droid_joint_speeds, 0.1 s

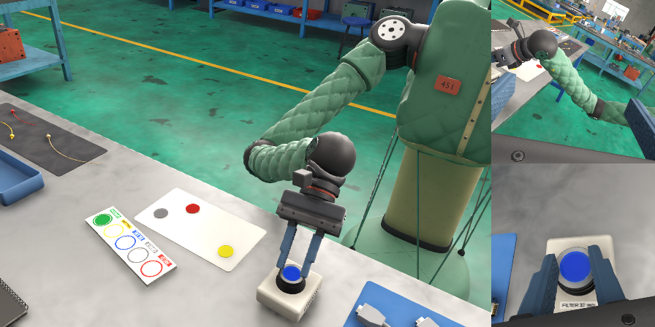R joints 50 24 -37 104 -156 86 34, 925 -116 73, 76 11 -65, 14 -99 0, 31. L joints 33 28 2 132 -84 73 -1, 609 166 283, 26 -96 -7, -94 -27 21, 110. Torso joints 505. Camera 1366 60 588, -70 -45 -55, -56 83 4

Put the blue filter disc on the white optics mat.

[0.06, -0.01, 0.00, 0.00, 0.03, 0.08, -0.01, 0.77, 0.00, 0.00, 0.00, 0.00, 0.00, 0.00, 0.00, 0.00, 0.000]
